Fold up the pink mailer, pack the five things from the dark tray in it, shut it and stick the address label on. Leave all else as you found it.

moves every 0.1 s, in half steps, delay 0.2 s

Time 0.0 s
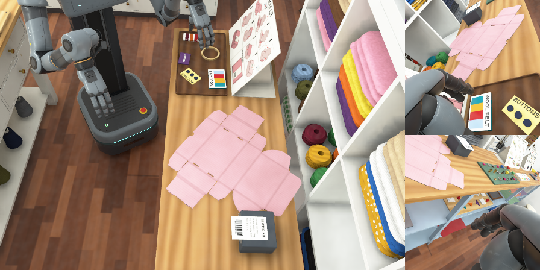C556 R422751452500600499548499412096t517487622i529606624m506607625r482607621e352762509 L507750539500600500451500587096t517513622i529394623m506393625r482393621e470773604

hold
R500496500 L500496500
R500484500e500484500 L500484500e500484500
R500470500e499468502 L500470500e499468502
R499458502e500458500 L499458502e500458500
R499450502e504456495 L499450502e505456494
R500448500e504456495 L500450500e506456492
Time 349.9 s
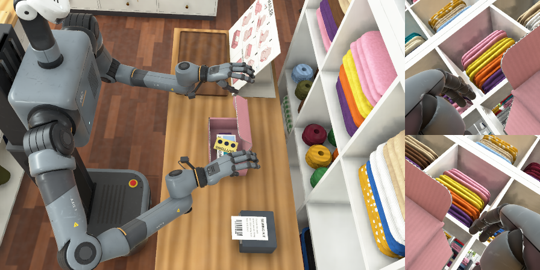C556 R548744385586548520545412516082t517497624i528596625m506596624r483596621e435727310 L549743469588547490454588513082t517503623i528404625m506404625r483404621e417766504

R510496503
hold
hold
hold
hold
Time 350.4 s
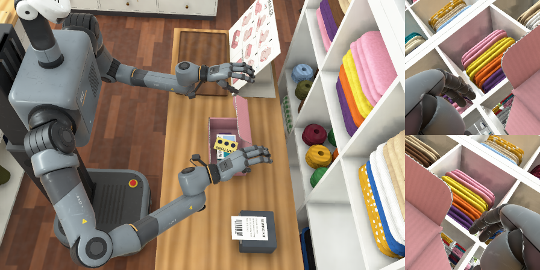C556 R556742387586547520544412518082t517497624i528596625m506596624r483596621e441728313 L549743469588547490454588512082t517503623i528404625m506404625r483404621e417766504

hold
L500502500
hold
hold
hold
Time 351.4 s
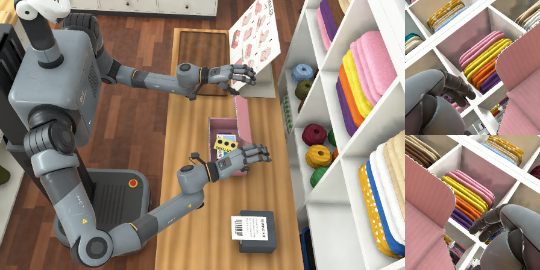C556 R555742389586547519544412517082t517497624i528596625m506596624r483596621e441729314 L550744466588547488454588513082t517503623i528404625m506404625r483404621e418767502

R479502526491496498500t500510501i500494501m500497500r500496500 L484502472510506498500t500497500i500502500m500502499r500502500
R482502522485492496500t501519501i499489501m500494500 L482504478517508498500t500496501m500501500r500503500
R489502514480490496500t501520500i499488501m500493500r500495500 L489504486520510498500t500488501i500506501m500503500r500505500
R493504512477488497500t502523498i499486500m500491500e506476489 L493504489521512496500t501479500i499511501m500506500
R493504512478486495500t501516497i499489498m500490499r500495500e507472488 L493504489524514496500t501479499i499511500m500506500r500504500
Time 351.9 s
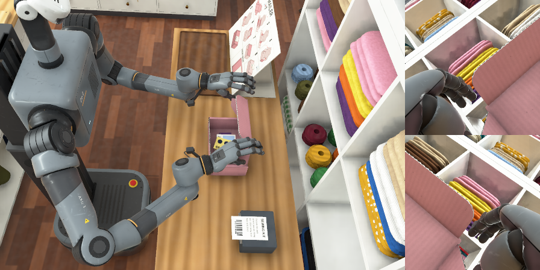C556 R550743395587547517543413523067t516507625i527589625m506592624r483593621e441731315 L549745458587547486457587522077t517500624i528406625m506406624r483406621e420766503

R491502511478486495500t500484499i501507499m500500501 L490504487524514496500t502478497i499513499m500508500r500504500
R488506511477488497500t499482500i500504499m500497500r501491500 L490504490523512498500t501485497i499511499m500509500r501508500
R492506509484490497500t499479500i501508500m500502500r500497500 L494506492517508498500i499511498m500512499r501508500
R495506506490494500500t500493500i500501500m500498500r500496500 L497506497510504498500t500498499m500509499r501508500
R497506503t500505500i500498500 L498508496t500504501i500503500m500504500r500504500
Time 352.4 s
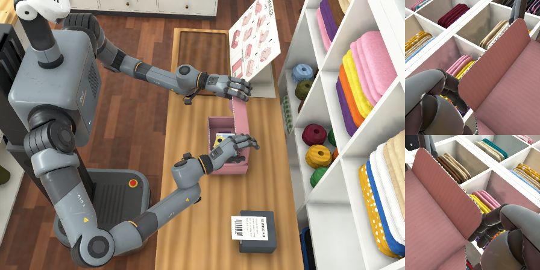C556 R548744398587547516535419546054t517512623i527583625m506584625r484585621e442725313 L546746455587547486464581545035t518471622i526423625m506416624r484414621e423761516

R499504502498498499500t501518500i499491500m500497500r501494500 L498510496502502501500t500510502i500500501m500500501r500503500
R498504506t502528497i499487499m500494499 L496508492t500516502i500495501m500496501r500499500
R497504513t503530494i499484498m500493498 L499506486t500515501i500495500
R495504525t502514497i499492499m500496499 L496504476t500512501i500495500m500497500
R490504531t500504500i499493500m500494500r500495500 L493502471t500507500i500498500e510498500
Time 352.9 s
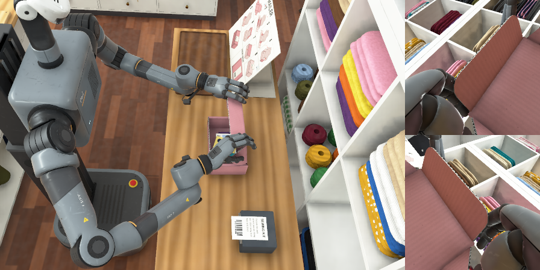C556 R547745400587547517533421551041t517521623i526578624m506580624r485578621e442725312 L545747453587547486465579550038t517478623i526424625m506423625r485421621e423760517

R477506525t500497502r501491500 L479506475
R462514518t502497501i500498500 L466514485t504500500i500502500m500501500r500501500
R454520509t503495501i500502500m500500501r500498500 L455518492t505489500i500504499m500502499r501506500
R452522502t504493502i500504501r500502500e478500490 L453520495t506480499i499508499m500504499
R454526499t504487502i501509501m500506501r499509500e478500490 L454522496t506472497i499511498m500506499
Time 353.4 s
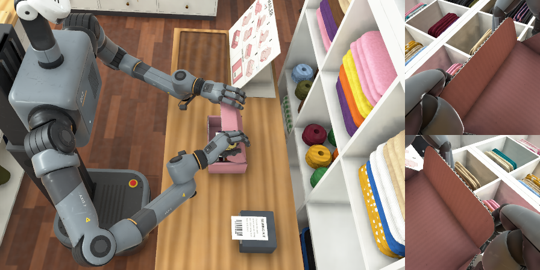C556 R542747405587547517533421551022t513531621i525567624m506572624r485570621e442728313 L541749448587547486465579550057t512493623i527420625m506420625r484420621e421761516

R456534497502500501500t504487501i501508500e478504492 L457530499t506472495i499511498m500506499r500501500
R457540496t505489501i501506500 L460534501t505504501i501494501m500498501r500496500
R462540493t505493501m500502500 L465540505t504511501i501492501
R468540492t505496501i500501500 L468542508t503515502i501491501
R474540494i500499500 L472542509t502509501i500496501e455492448
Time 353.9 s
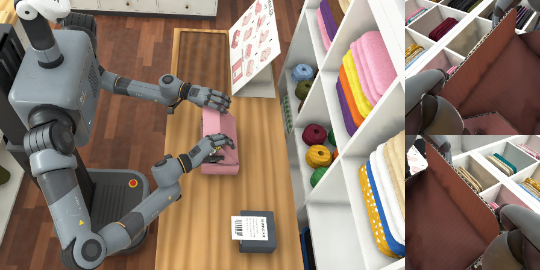C556 R530754404587547517533421551045t515516623i526578625m506577625r485578621e435728311 L529756449587547486465579550030t515474622i526428624m506426624r485425621e399768494

R485526496t500502500 L485528506
R496510499t498503500
Rt498503500i500498500 Lt500492499i500502499m500502499r500504500
Lt500481498i499508499m500504499
Ri500497500 Lt501471494i499514498m500507498
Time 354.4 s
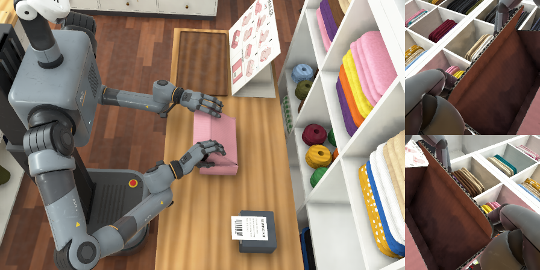C556 R525762403587547517533420551049t518513624i527579625m506578625r485578621e432730310 L523763450587546486466580550053t518490624i527418625m506422625r485422621e390767482

Lt501478495i499514498
L498500499t501491499m500506500r500502500
R501500498 Lt500501501i499508499r501506500
Lt500504502i500506500m500502501r501507500
Ri500501500 Lt500504501i500505500
